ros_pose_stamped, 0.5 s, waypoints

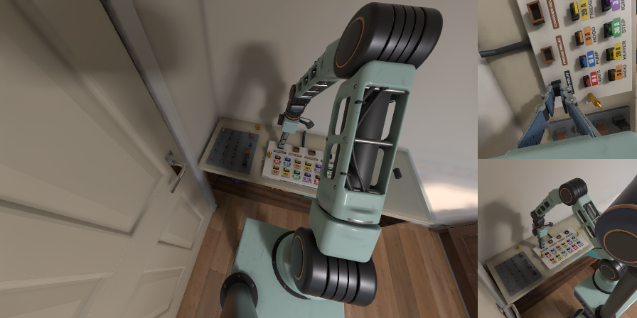R 538 87 63, 1 1 -100, -100 -3 -1, 14. Base. Camera -17 154 703, 52 15 -84, 28 -96 0
pose: {position: {x: 0.5384, y: 0.0871, z: 0.0629}, orientation: {x: -0.716, y: 0.698, z: 0.000, w: 0.004}}
gripper: {position: 0.0141}
base: {forward: 0.0000, left: 0.0000, turn_left: 0.000}

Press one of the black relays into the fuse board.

pose: {position: {x: 0.5373, y: 0.0868, z: 0.0633}, orientation: {x: -0.714, y: 0.700, z: 0.001, w: 0.003}}
gripper: {position: 0.0000}
base: {forward: 0.0000, left: -0.0001, turn_left: 0.000}
